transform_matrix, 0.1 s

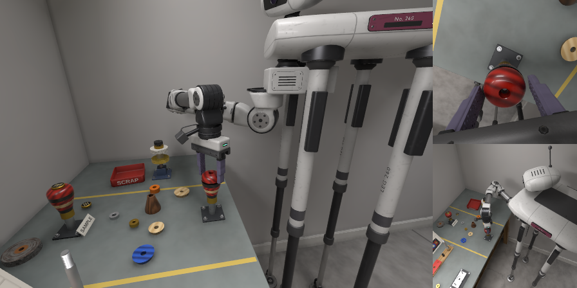R 402 250 143, 0 0 -100, 83 -56 0, 66. Base. Camera 300 753 421, 15 -93 -33, -99 -16 -2
matrix: 0.561 0.828 0.000 0.402 0.828 -0.561 0.002 0.250 0.002 -0.001 -1.000 0.143; gripper: 0.066
base: 0.000 0.000 0.000

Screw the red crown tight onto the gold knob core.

matrix: 0.563 0.827 0.001 0.402 0.827 -0.563 0.002 0.250 0.002 -0.001 -1.000 0.143; gripper: 0.046
